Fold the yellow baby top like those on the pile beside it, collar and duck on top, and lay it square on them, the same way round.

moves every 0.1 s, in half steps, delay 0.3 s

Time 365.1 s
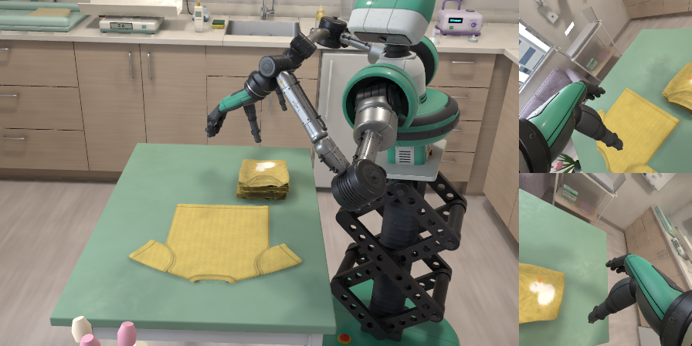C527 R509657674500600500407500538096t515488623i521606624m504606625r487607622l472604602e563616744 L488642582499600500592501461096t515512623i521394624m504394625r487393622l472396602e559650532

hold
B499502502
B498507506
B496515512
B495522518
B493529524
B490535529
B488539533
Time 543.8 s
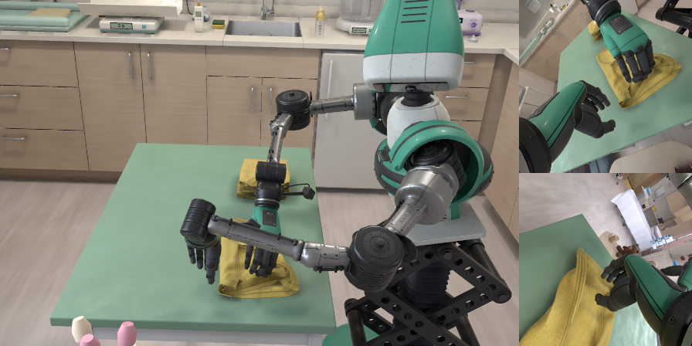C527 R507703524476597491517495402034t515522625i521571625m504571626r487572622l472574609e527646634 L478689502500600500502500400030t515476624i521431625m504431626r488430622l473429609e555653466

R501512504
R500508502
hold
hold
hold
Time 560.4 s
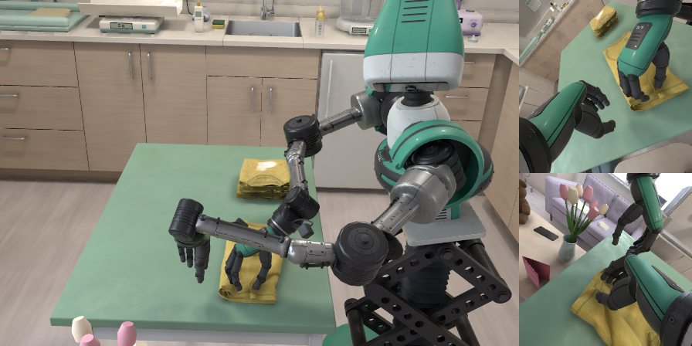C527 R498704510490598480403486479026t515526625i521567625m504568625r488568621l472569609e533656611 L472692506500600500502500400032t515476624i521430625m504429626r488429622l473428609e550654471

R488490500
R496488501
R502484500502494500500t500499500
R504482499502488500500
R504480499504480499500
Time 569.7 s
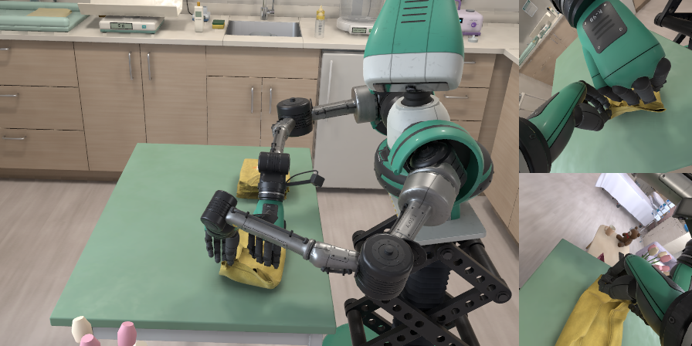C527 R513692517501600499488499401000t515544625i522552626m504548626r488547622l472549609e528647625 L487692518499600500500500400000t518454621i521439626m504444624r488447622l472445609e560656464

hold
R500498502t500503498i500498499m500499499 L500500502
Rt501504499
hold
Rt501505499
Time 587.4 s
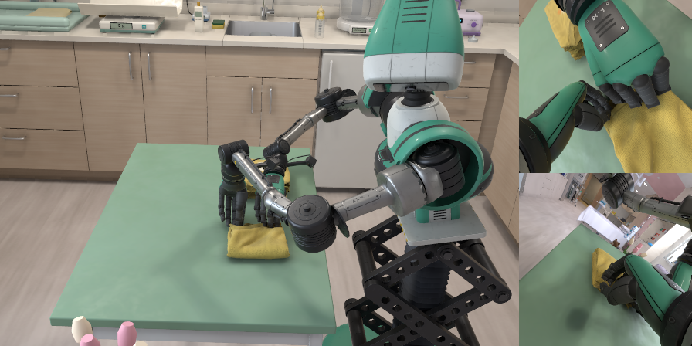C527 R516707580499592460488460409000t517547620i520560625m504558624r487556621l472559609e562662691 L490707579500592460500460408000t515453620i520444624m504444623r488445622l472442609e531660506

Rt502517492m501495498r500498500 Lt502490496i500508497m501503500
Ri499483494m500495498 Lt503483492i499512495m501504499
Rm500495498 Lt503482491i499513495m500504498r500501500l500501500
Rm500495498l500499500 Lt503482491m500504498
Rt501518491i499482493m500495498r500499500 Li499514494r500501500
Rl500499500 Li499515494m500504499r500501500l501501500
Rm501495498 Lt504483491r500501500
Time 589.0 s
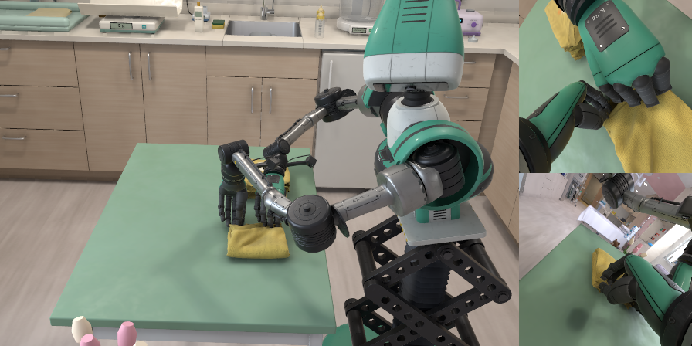C527 R516707580499592460488460409000t517547621i521560626m504556624r487553621l472555609e562662691 L490707579500592460500460408000t515450620i520445625m504448624r488449622l472447609e531660507

R501496506508500499500t498484503m500507501r500507500 L501496510514500500500t500515504i500495501r500492500l500494500
R501496508508500499500t499487502i500507501m500507501r500507500l501506500 L501496508514500500500t500512502i500493501m500493501r500491500l500493500
R501496510510500501500t500494501m500504501 L501496508514500500500l500494500
R502494512510500501500t500495500i500505500m500505500r500506500l500506500 L499494508514500500500t500507500i500494500m500494500r500493500l500492500
R500492512514500500500 L501492506514500500500t500503500i500497500m500498500r500497500l500497500
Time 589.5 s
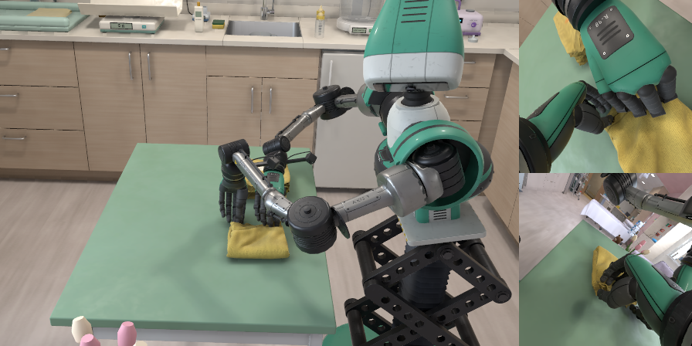C527 R516706581500594467488467406017t515531624i521563625m504563625r487562621l472565609e561660691 L490706583500594467501467406012t515466624i521439625m504439625r488440621l472438609e531661506

R499488510518500500500t500497500i500503500m500503500r500503500l500503500 L501488504514500500500t500505500i500495500m500496500r500495500l500495500
R501484506516500500500l500502500 L500484500514500500500r500497500
R500480502512500500500 L500480498510500501500
R500476498508500501500e485482494 L501478496508500499500
R501472492508500499500 L501474494508500499500
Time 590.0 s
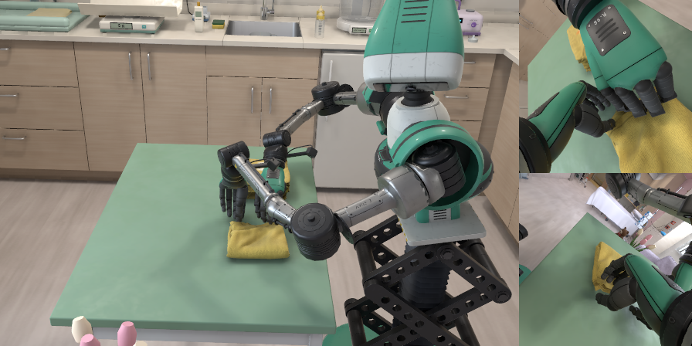C527 R516704584500598480488480403031t514524625i521570625m504570625r487570621l473572609e558656691 L490703585500598480501480402029t515475624i521431625m504431626r488430621l472428609e533664502

R502468486508500499500 L501470490510500501500
R502466482510500501500 L500468484510500501500
R501466478510500501500 L499468478510500499500
R500468472510500501500 L500470474510500499500e510490470
R502470467510500501500 L500472470510500501500
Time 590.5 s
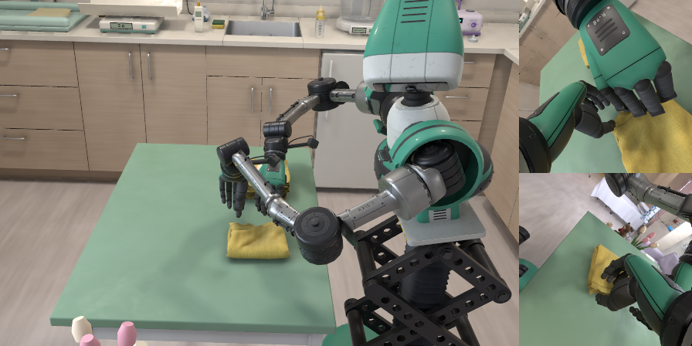C527 R516697582500599488488489401031t514524625i521570626m504570625r487570621l472573609e553652688 L490696582499599489501489401031t515476624i521430625m504430626r488430622l472427609e535663498

R501472465510500499500 L500474468510500501500
R502476467508500499500 L500480468508500499500
R502480469508500501500 L498484472506500499500
R501486478 L499488480504500499500
hold
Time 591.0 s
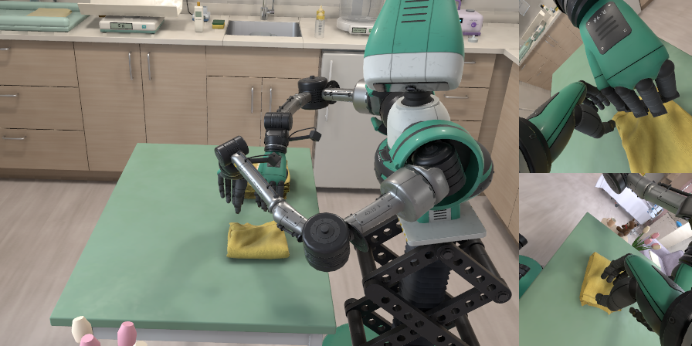C527 R516689575500600498488498401031t514524625i521570626m504570625r487570621l472573609e544649680 L490689575500600498500498400031t515476624i521430625m504430626r488430622l472427609e538662490

hold
hold
L500500500
R501500496i500501500m500501500r500501500l500501500 L499500496502500500500t500501500i500499500m500499500r500499500
R502500484502498500500 L500500482504500499500
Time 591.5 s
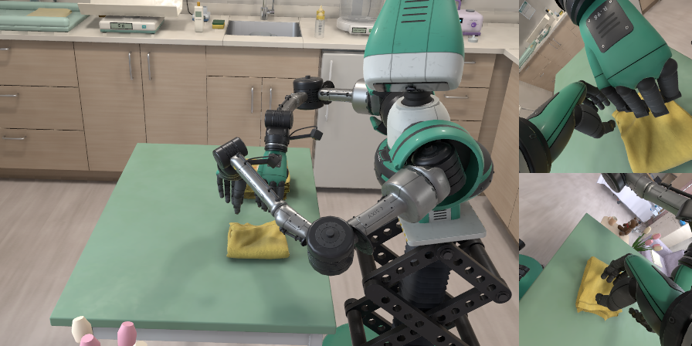C527 R516688572500600500488500401031t514524625i521570626m504570625r487570621l472573609e541648676 L490688573500600500500500400031t515476624i521430625m504430626r488430622l472427609e539662488

R502500469504498499500 L502500467504500499500
R502500457506500499500 L504502455506500499500
R501502451508500501500e469488448 L503502449508500499500
R503504447510500501500e468484442 L503504447508500501500
R503506447510500501500 L503508447510498501500
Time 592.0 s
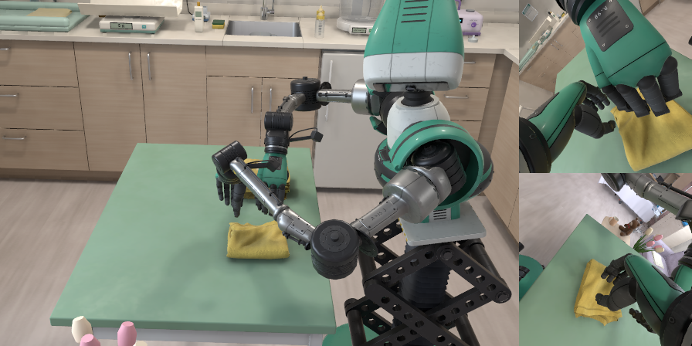C527 R516688566500600503488503401032t514523625i521571626m504571626r487571622l472573609e537647671 L490688567500600503500503400032t515477624i521429625m504429626r488429622l472427609e542663484

R503510451508498501500 L503512449510498499500
R504512455508498501500 L504512453510500499500
R503514461510500501500 L502514459510500499500
R502516467510500501500 L501516464510500499500
R502516473508500501500 L502518471508498501500
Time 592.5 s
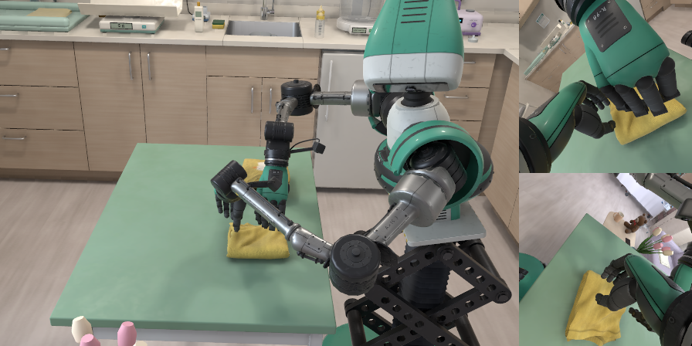C527 R517690553500599512489512401032t514523625i521571626m504571626r487571622l472574609e530645655 L490690553500599512501512401032t515477624i521429625m504429626r488429622l472427609e551664475

R501516478506500501500 L503518477506498501500
R502514484506500501500 L502516484506500499500
R503512490504498499500 L501514490506500499500
R501508496502498500500 L501508496
hold
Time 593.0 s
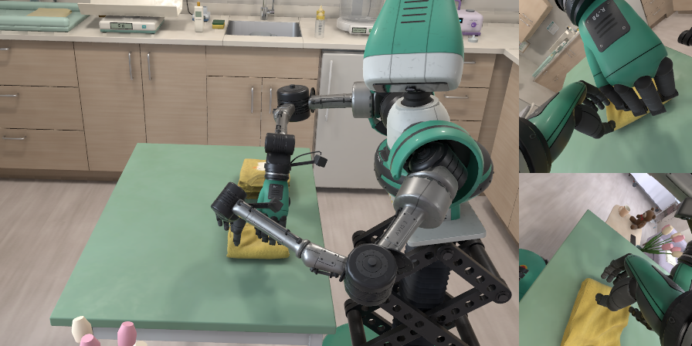C527 R517694547500598519489519402032t514523625i521571626m504571626r487571622l472574609e528645646 L490694546500598519502519402033t515477624i521429625m504429626r488429622l472427609e556666471

R500500500
hold
Rm500499500l500499500 L500500500i500501500r500501500
R500504500 L500506500
R500512500 L502512500
R500518500 L502518500
R502522500502500500500 L502520500
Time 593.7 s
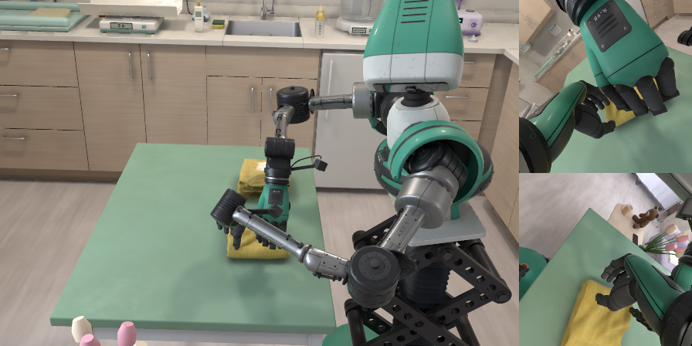C527 R517696546500598521490521403032t514523625i521571626m504571626r487571622l472573609e527645644 L490696545500598521502521402032t515477624i521429625m504429626r488429622l472427609e558667470

R502524500 L500522502
R502526500 L500524502e502502500
R500526500 L502526500502500500500
R500524500 L502524500
R502520500 L500522500
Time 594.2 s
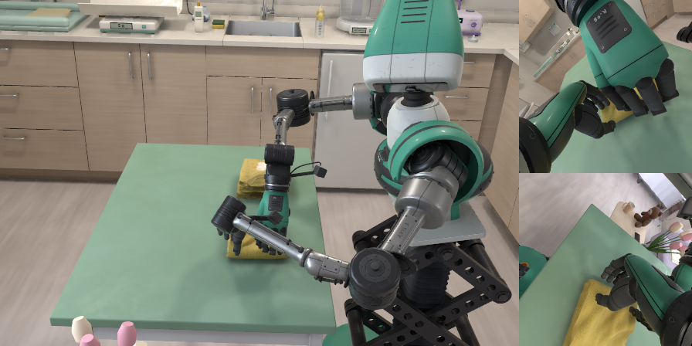C527 R517702546501598522490522403032t514523625i521571626m504570625r487571622l472573609e528648643 L490701546500598521502521402032t515477624i521430625m504429626r488430622l472427609e558668470

R502518500e500500498 L500516500
R500510502e500496498 L500508500
hold
Rt501500500
Lm500501500
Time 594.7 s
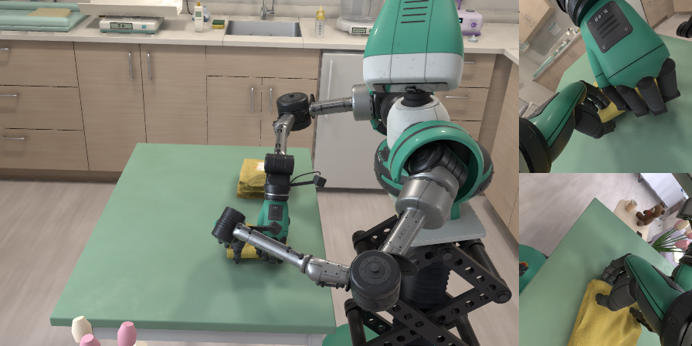C527 R517707546501598522490522403032t514523625i521571625m504570625r487571622l472573609e528650643 L490706545500598522502522402032t515477624i521430625m504430626r488430622l472427609e559669471

Li499500500
hold
Rt500501500i500499500r500497500l500498500 Lt501500500r500502500l501503500
R498502502t500506499i500497500m500498500r500493500l500494500 L501506504t501494499i500503499m500502499r500506500l501506500
R499504504t500504500m500497500r500498500l500498500 Lt501488498i500507499m500504499l500506500
R501504504t501507498i500496499m500498499r500496500l500496500 L501504506t502479494i500511497m500506498
R501504506502500500500t502517495i500491498m500495498r500496500l500496500 L501502504t503473490i500515496m500508498r500502500l500502500
Rt503527490i500486496m500492497 L501500504t502479491i500513496m500508498r500503500l500503500
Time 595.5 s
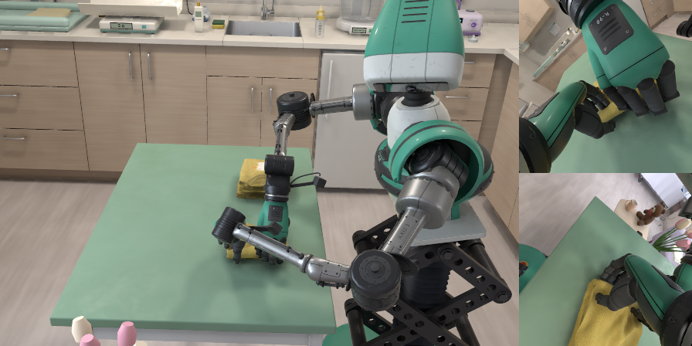C527 R517708546500598521490521403028t515526624i521569625m504569625r487567622l472569609e528650643 L490707546500598521502521402027t515474624i521431625m504431625r488434622l473431609e559670471

R501500504t503526490i499487496 L501500504t502486494i500511497r500503500
R501500504t502519492i499489496m500494498r500498500l500498500 L501500504t502486494i499512496m500506498r500503500l500503500
R501500504t502517493m500494499r500498500l500497500 L501500504i499513496m500507498r500503500l500503500
R501500504t503518492i500488496r500497500 L499502504t502484493i499513496r500503500l500503500
R501500504m500494499l500498500 L499502504i500514496m501507498
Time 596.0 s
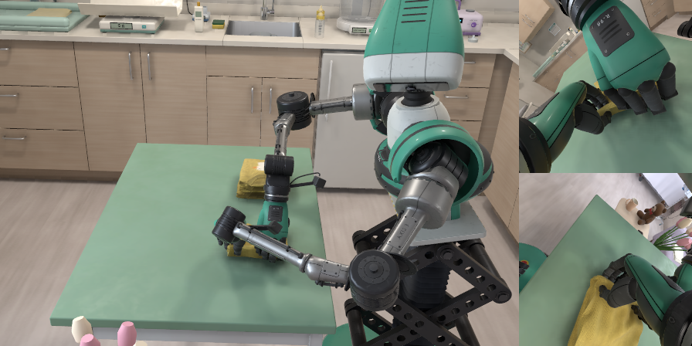C527 R517708548501597522490522403006t516541620i521561624m504563623r487563622l472565609e528650644 L490707547500598522502522402004t516457620i521438624m504437624r488438622l472436609e559670471

Rt503519491i500487496m501494498r500497500l500498500 Lt502483493r500502500l500502500
R498502502t503519492i499486496m501493498 Lm501507498
Rl500498500 Lt502482492i499515495m500508498r500502500l500502500
Rt503520491i499485495m500493498r500498500
Rt503521490m500492497r500498500l500498500 L500502500t502481491i499516495m500508497r500502500
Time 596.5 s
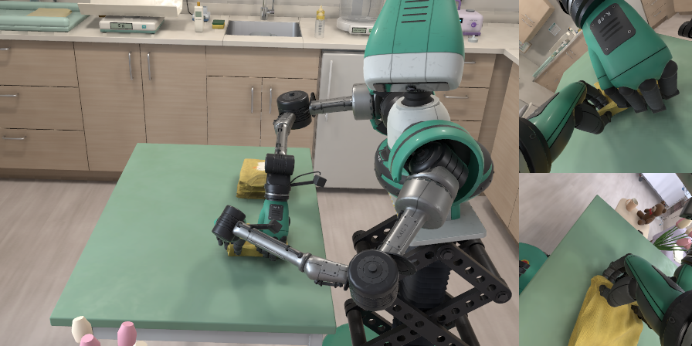C527 R518708548501598522490522403005t516542621i521561624m504561624r487559622l472561609e528650645 L490707548500598522502522402004t517457621i521439625m504439624r488442622l472440609e558670472

Ri500484495 Lm500508497l501501500
L500502500t502480491m500509497
R500502502t503522490r500498499 Li499516494r500502500l500501500
Ri498484494m500492497l500499500 Li499517494l500501500
Lt502479490m501509496l500502500
Rt503523489i499483494r501498500 Lt502478490
Rm501492497 Lr500501500
Li500518493
Rm500491497l500499500 Lm501510496r500502499
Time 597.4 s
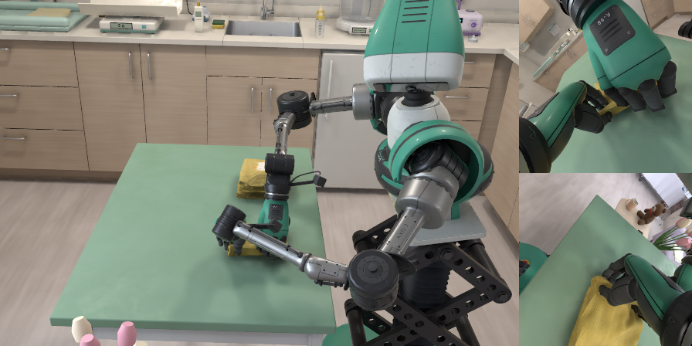C527 R518707548501598522490522403004t516541622i521561625m504560625r487557622l472557609e528650645 L490706548500598522502522402003t516458622i520440625m504440625r487445622l473444609e558670472

hold
Rr500498500
hold
R500500500t503524488 L500502500
R500494502498500500500i498483493 L500494500498500500500
R501486504 L500486502
R501478504498502500500 L501480504496500501500l500501500
R501474504496502501500 L501474506t502477489
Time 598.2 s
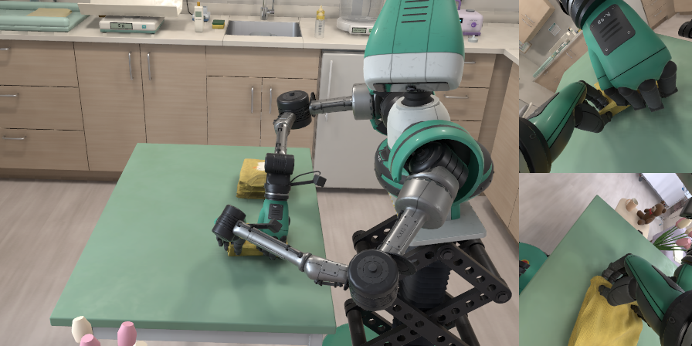C527 R517707548500598522490522403004t516541622i522560625m503559625r488555622l472557609e528650645 L490706548500598521502521402003t517458622i521439626m504440626r487446621l473444609e558670472

R501472508 L501470508496500501500
R501470510496500499500 L501468510496500501500
R502466512 L502468512496502499500
R502466514496500501500 L500468514496502499500
R502464516496500501500 L500466516496500501500
